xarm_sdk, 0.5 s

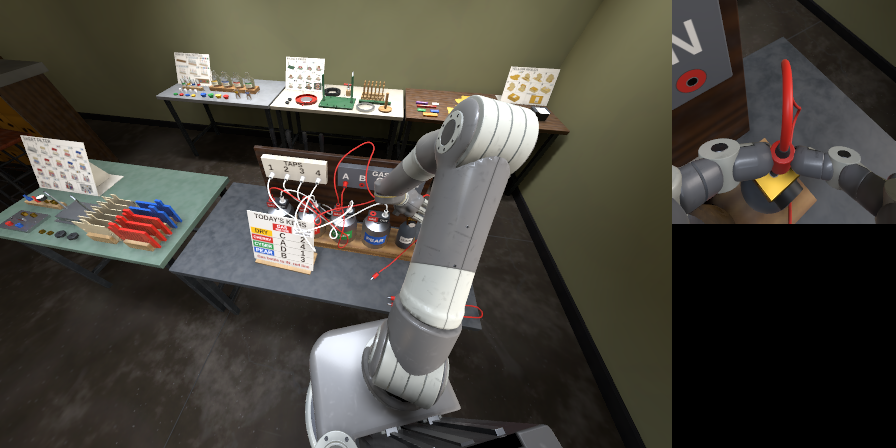R 582 -318 1052, 25 -69 -68, -90 -42 9, 11, tips 0 -19 158, 30 98 175, 0 14 160, -30 101 174. Base. Camera 15 142 1728, 62 -12 -77, -19 -98 0
arm.set_servo_cartesian([582.5, -318.0, 1052.5, 172.8, -46.8, -60.0])
arm.set_gripper_position(59)
arm.move_thumb(0.0, -19.5, 158.1)
arm.move_index(30.3, 98.3, 174.7)
arm.move_middle(0.0, 14.4, 159.5)
arm.move_ring(-30.3, 100.6, 173.9)
base.move(0.0, 0.0, 0.0)

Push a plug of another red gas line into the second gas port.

arm.set_servo_cartesian([582.0, -318.0, 1058.2, 172.7, -46.8, -59.7])
arm.set_gripper_position(0)
arm.move_thumb(0.0, -4.4, 149.6)
arm.move_index(30.3, 95.6, 175.9)
arm.move_middle(0.0, -6.0, 147.0)
arm.move_ring(-30.3, 94.4, 176.8)
base.move(0.1, 0.0, 0.0)
